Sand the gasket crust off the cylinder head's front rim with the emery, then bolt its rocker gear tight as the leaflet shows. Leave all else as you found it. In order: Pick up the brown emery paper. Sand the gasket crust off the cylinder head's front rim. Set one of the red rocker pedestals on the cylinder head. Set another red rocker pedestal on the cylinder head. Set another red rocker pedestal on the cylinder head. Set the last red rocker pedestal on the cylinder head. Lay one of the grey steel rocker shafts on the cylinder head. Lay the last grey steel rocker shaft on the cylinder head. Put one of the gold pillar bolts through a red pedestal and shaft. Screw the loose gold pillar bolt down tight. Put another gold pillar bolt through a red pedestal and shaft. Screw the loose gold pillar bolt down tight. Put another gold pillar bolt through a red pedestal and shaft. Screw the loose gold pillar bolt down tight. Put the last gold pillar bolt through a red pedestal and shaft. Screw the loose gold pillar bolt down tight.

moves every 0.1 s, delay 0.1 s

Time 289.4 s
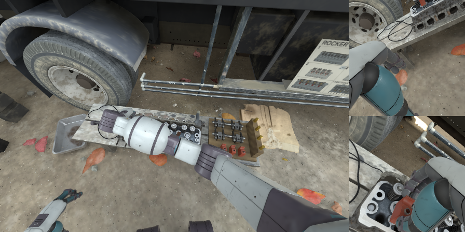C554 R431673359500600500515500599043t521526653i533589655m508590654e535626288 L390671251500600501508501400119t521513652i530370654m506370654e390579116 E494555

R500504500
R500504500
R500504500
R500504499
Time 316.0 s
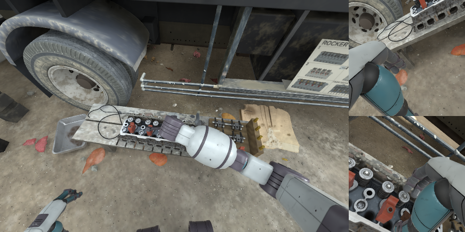C554 R498667346500600501517499599065t521516653i534602654m509601654e595630270 L390671251500600501508501400119t521513652i530370654m506370654e390579116 E494555

R552501488e549485478
R552500488500501500500e549482478
R551501488e548478477
R551500489e547474477
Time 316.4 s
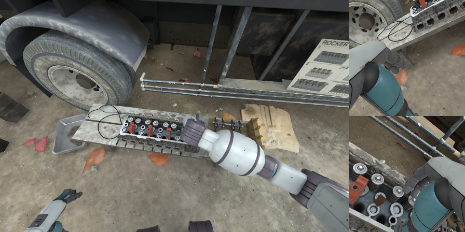C554 R519667340500600501518499598064t521516653i533600655m509601654e615623261 L390671251500600501508501400119t521513652i530370654m506370654e390579116 E494555

R552500488e546471477
R552500488e546469476
R552500488e544465477
R551500489e543461478
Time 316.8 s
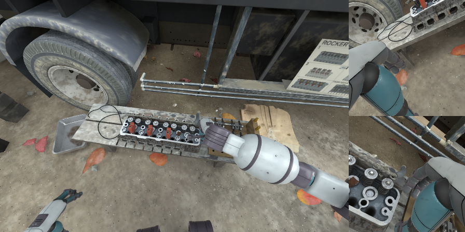C554 R541668335500600501518499598064t521516653i533600655m509601654e634612250 L390671251500600501508501400119t521513652i530370654m506370654e390579116 E494555

R551500489e541457479
R552500488
R552500488
R551500488
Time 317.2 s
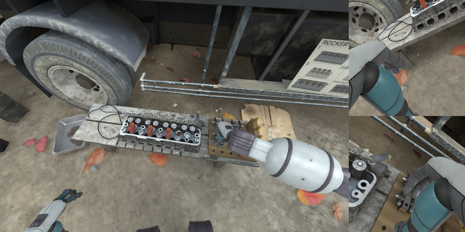C554 R562667330500600500518500598064t521516653i533600655m509601654e651594241 L390671251500600501508501400119t521513652i530370654m506370654e390579116 E494555

R551500489
R551502489e526442490
R551505489
R548514491
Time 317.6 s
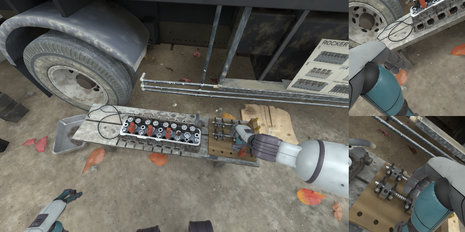C554 R584668325500600500518500598064t521516653i533600655m509601654e664572234 L390671251500600501508501400119t521513652i530370654m506370654e390579116 E494555

R542525495
R533532498
R524533500
R516528500
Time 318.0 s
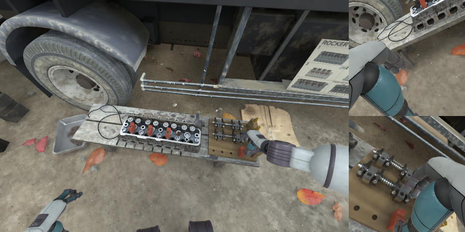C554 R600679322500600500518500598064t521516653i533600655m509601654e668560232 L390671251500600501508501400119t521513652i530370654m506370654e390579116 E494555

R511520501
R507512500
R503506500
hold
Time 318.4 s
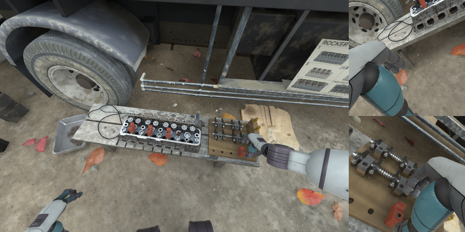C554 R604686322500600500518500598064t521516653i533600655m509601654e666564230 L390671251500600501508501400119t521513652i530370654m506370654e390579116 E494555

hold
hold
R500505500t500503500i500497500m500497500
R500512500t501506500
R500518500t500501500i500499500m500499500
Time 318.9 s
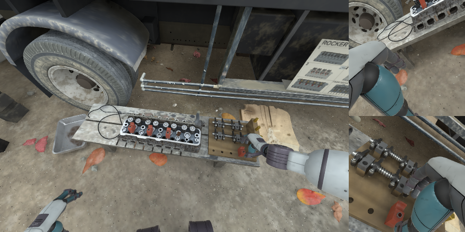C554 R604688322500600500518500598062t521517653i533599655m509600654e666565230 L390671251500600501508501400119t521513652i530370654m506370654e390579116 E494555

R500519501t500502500i500498500m500498500
R500516501t500499500i500499500m500499500
R500512501e497508501
R501506500
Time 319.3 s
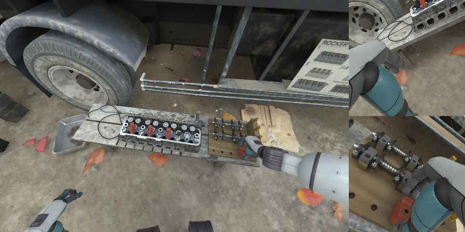C554 R604695323500600500518500598058t522519653i533597655m509598654e664572229 L390671251500600501508501400119t521513652i530370654m506370654e390579116 E494555

hold
R500500500
Rt500502500i500498500m500498500
Rt500505500i500495500m500495500
Rt500508500i500492500m500492500
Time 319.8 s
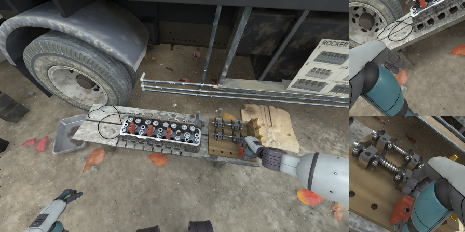C554 R604696323500600500518500598057t522519653i533596655m509597654e664573230 L390671251500600501508501400119t521513652i530370654m506370654e390579116 E494555

Rt500510500i500495500
Rt500504500i500499500m500495500
Rt500504499i500496499m500497499
Rt501519496i499489498m499490497
Rt503533490i498482496m499483494
R500498500t504538488i498480495m499481493
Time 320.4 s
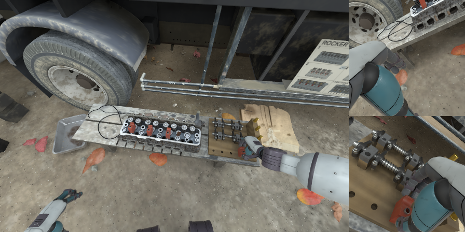C554 R604696323500600500518500598044t521526653i534590654m509591654e664573230 L390671251500600501508501400119t521513652i530370654m506370654e390579116 E494555

R500491500t504538488i498479495m499480494
R499482500
R498471499t503537488m499481494
R495463498t503535490i498481496m499483494
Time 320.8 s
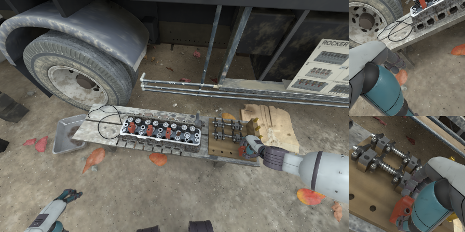C554 R604692323500600500518500598042t522527653i534590654m509590655e665570230 L390671251500600501508501400119t521513652i530370654m506370654e389579116 E494555

R490456497t503532491i498483496m499484495
R484454496t502529492i499484496m499485495
R474459500t502526493i499486497m500487496
R464469504t502525494m500488496
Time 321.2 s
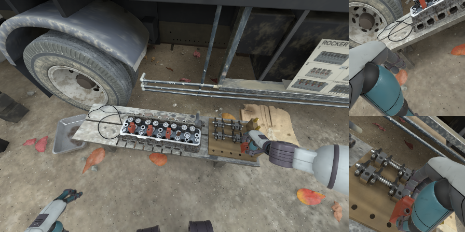C554 R599674322500600501518499598042t522527653i533588654m508590655e668558231 L390671251500600501508501400119t521513652i530370654m506370654e390579116 E494555

R455483509t501523494i499490498e490535507
R451493512t501523495e483551509
R450498513t501522495e477558511
R449499513t501524494e473557513
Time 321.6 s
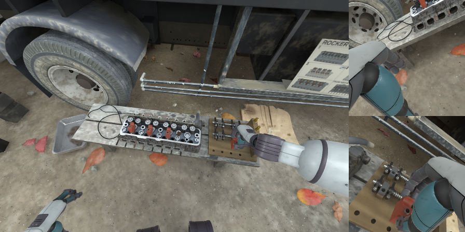C554 R580668326500600500518500598043t522526653i534589654m509590655e664569234 L390671251500600501508501400119t521513652i530370654m506370654e390579116 E494555

R449499513t502525494i498488497e470554516
R449499514e467552518
R450499513t502527493i498487497e464549519
R450499513500500500500i498486497m500487496e462545521
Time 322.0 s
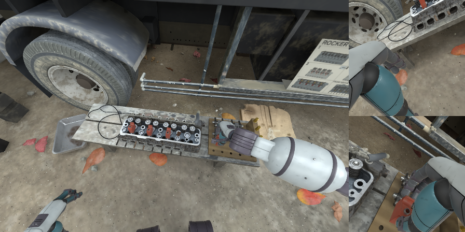C554 R559668332500600500518500598043t521526653i534589654m509589654e652592240 L390671251500600501508501400119t521513652i530370654m506370654e390579116 E494555

R450499513t502528493e460541522
R450499513e458538523
R450499513e458534523
R452500513e458529522
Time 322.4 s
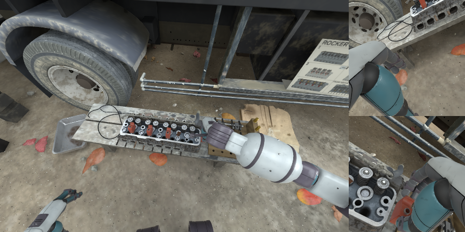C554 R538668338500600500518500598043t521526653i534589654m509589654e636610250 L390671251500600501508501400119t521513652i530370654m506370654e390579116 E494555

R458502510e462524518
R465505507e469519513
R475506504e477513509
R483504503e485508506
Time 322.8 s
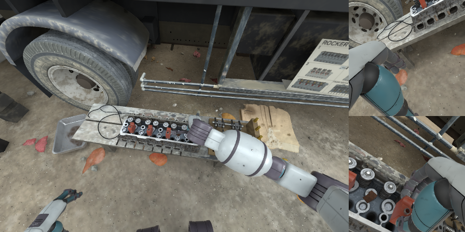C554 R522670342500600500518500598043t521526653i534589654m509589654e620621258 L390671251500600501508501400119t521513652i530370654m506370654e390579116 E494555

R491502501
hold
hold
R501498500
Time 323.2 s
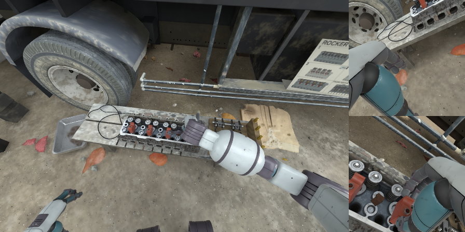C554 R519671342500600500518500598043t521526653i534589654m509589654e615623260 L390671251500600501508501400119t521513652i530370654m506370654e390579116 E494555

hold
hold
R500500500
R499503500
R499504500
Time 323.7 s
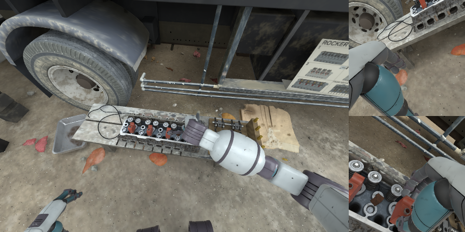C554 R519671343500600500518500598043t521526653i534589654m509589654e616623260 L390671251500600501508501400119t521513652i530370654m506370654e390579116 E494555

R499504500500499501500
R500504500
R500505500
R500504500
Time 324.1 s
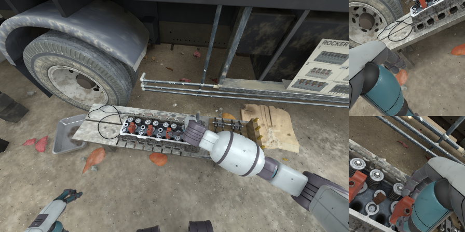C554 R518673343499600500517500599043t521526653i534589654m509589654e616624259 L390671251500600501508501400119t521513652i530370654m506370654e390579116 E494555

R500504500
R500504500
R500504499
R500504499t503528493
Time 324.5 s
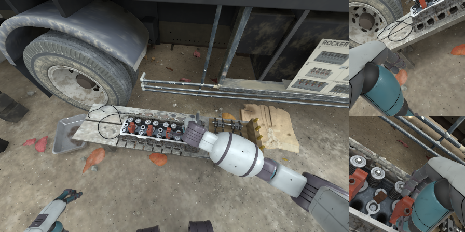C554 R518676343499600500517500599043t521526653i534589654m509589654e615624258 L390671251500600501508501400119t521513652i530370654m506370654e390579116 E494555

R500503500
R500502500
hold
R500499500
hold
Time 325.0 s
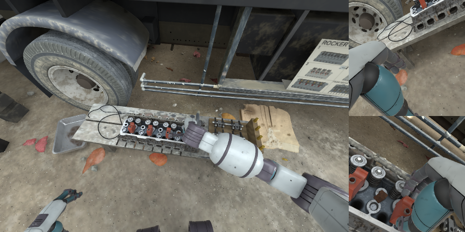C554 R518676343499600501517500599043t521526653i534589654m509589654e615624258 L390671251500600501508501400119t521513652i530370654m506370654e390579116 E494555

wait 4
R500501500t502514497i499493499m500493498
Rt500501500i500499500m500499500
Rt500499500i500501500m500501500
hold
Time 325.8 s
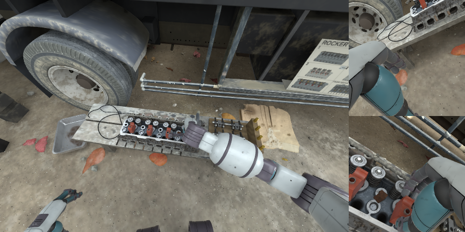C554 R518676343499600500517500599045t521524653i534589654m509590655e615624258 L390671251500600501508501400119t521513652i530370654m506370654e390579116 E494555

R500501500t500501500i500502500m500502500
Rt500500499i500503500
Rt500496500i500507500m500506500
Rt500494500i500510500m500509500
Ri500512500m500510500
Rt500498500i500512501m500509501
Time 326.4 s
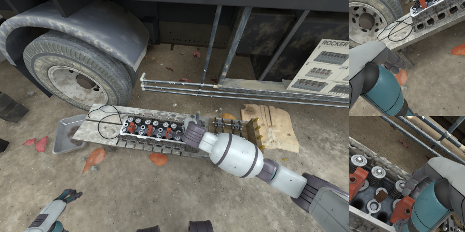C554 R518676342499600500517500599054t521519653i533592654m509594654e615625258 L390671251500600501508501400119t521513652i530370654m506370654e390579116 E494555

Ri500512501m500507501
Ri501512501m500506501
R501498502i501513501m500506501
R501490503i501513501
R502480503m500503501
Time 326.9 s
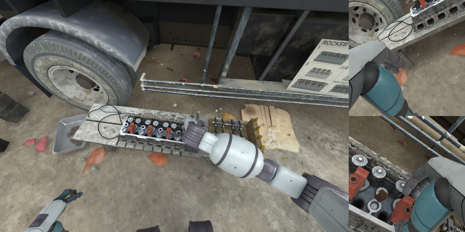C554 R518675342499600500517500599060t521518653i533597654m509600654e615625258 L390671251500600501508501400119t521513652i530370654m506370654e390579117 E494555

R503469501i500495500m500496500
R513468501t500504500i500496500m500496500e512488506
R529476504t500508500i500493500m500493500e525481501
R543487506500501499500t500511500i500493500m500492500e535476493
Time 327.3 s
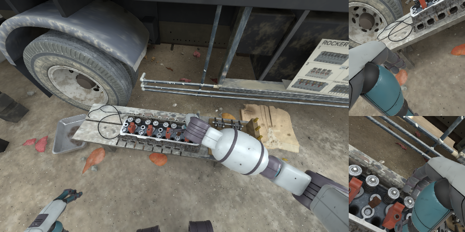C554 R521665343499600500517500599062t521519653i534602655m509600655e618622259 L390671251500600501508501400119t521513652i530370654m506370654e390579116 E494555

R550494507t500510500i500490500m500490500e539473488
R551498507t500502500i500489500e539471485
R551500506t500502500i500489500m500494500e538469484
R551500506t500501500i500494500m500495500e536468484
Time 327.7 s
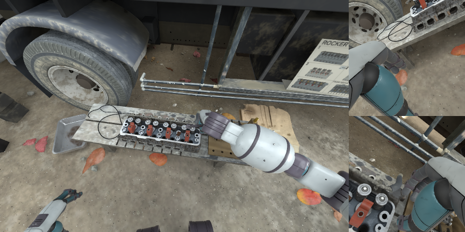C554 R540661345500600500518500598042t521529653i534593655m509590655e633611255 L390671251500600501508501400119t521513652i530370654m506370654e390579116 E494555

R552500507i500498499m500498499e534466485
R551501507t501512498i499495499m500494498e532465485
R551502507500501500500t500501500i500499500m500499500e529465486
R548510505t501505499i500496500m500497500
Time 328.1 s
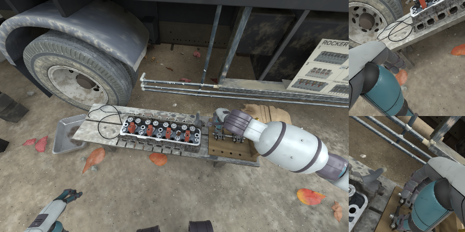C554 R561661347500600500518500598034t521532653i534586654m509585654e647597248 L390671251500600501508501400119t521513652i530370654m506370654e390579116 E494555

R544520505t500495501i500501501m500502501
R538532503i500501500
R531539503
R523540502
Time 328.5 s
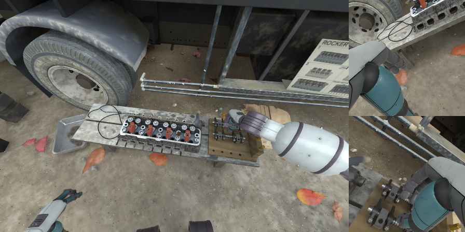C554 R580669349500600500519500598031t522533653i533584655m509584654e655588242 L390671251500600501508501400119t521513652i530370654m506370654e390579116 E494555

R517536501e497506496
R513528501
R510520500
R506512500
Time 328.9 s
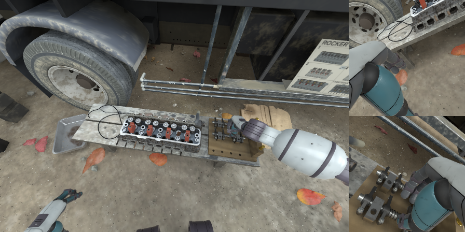C554 R588684350500600500519500598034t522531653i533585654m509585654e654590240 L390671251500600501508501400119t521513652i530370654m506370654e390579116 E494555

R503505500
hold
hold
hold
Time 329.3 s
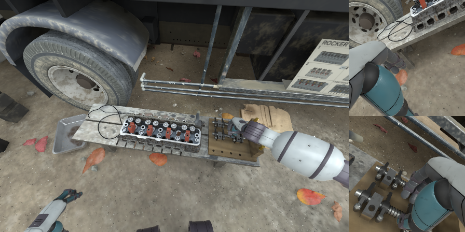C554 R590687350500600500519500598034t522531653i533585654m509585654e653591240 L390671251500600501508501400119t521513652i530370654m506370654e390579116 E494555

R500508500t500502500
R500516500t500505499i500498500m500498500
R499524500t500501500i500499500m500499500
R499527501i500499500
